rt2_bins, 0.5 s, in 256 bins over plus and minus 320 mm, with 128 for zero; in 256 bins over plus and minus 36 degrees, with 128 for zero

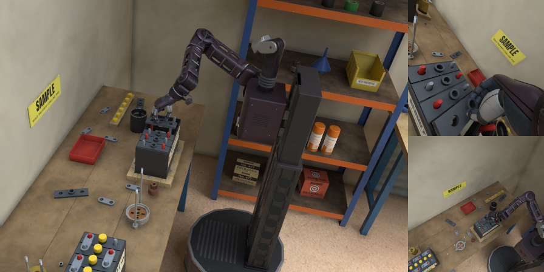R 443 66 997, 0 -1 -100, 94 34 0, 18, tips 12 24 105, 19 54 105, 5 53 105, -9 36 47, -18 35 43. Base. Camera 195 1495 2011, 4 -80 -59, -98 -14 13

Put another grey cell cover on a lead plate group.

0 128 128 117 102 120 129 248 128 128 128 128 128 128 128 128 128 128 128 128 128 128 128 128 128 128
